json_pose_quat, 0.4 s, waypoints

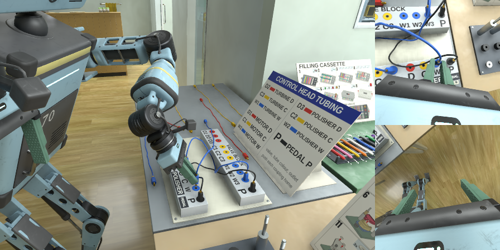R 299 -382 311, 0 0 -100, 0 -100 0, 110. L 523 -77 81, 58 -2 -81, -3 -100 1, 14. Base. Camera 545 -605 525, -7 88 -47, 100 8 1
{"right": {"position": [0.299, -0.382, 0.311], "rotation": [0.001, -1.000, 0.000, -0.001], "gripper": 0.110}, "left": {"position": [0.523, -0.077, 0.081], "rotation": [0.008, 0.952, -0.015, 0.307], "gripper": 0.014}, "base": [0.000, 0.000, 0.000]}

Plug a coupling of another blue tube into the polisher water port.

{"left": {"position": [0.522, -0.077, 0.068], "rotation": [0.007, 0.950, -0.015, 0.311], "gripper": 0.000}}
